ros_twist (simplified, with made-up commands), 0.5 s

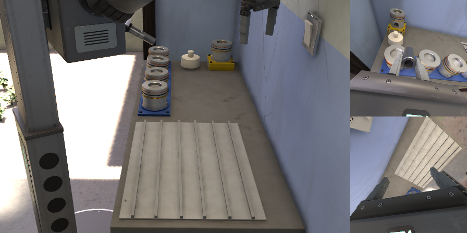R 417 -403 408, 0 0 -100, -97 -26 0, 110. L 475 447 177, 73 -46 -50, -54 -84 -2, 33. Base. Camera -282 -1169 700, 44 76 -47, 87 -50 2

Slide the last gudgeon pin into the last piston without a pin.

right_twist: {linear: {x: 0.000, y: 0.000, z: 0.000}, angular: {x: 0.00, y: 0.00, z: 0.00}}
right_gripper: {position: 0.110}
left_twist: {linear: {x: -0.096, y: 0.123, z: -0.058}, angular: {x: -0.37, y: -0.57, z: 0.07}}
left_gripper: {position: 0.018}
cmd_vel: {linear: {x: 0.000, y: 0.000}, angular: {z: 0.000}}
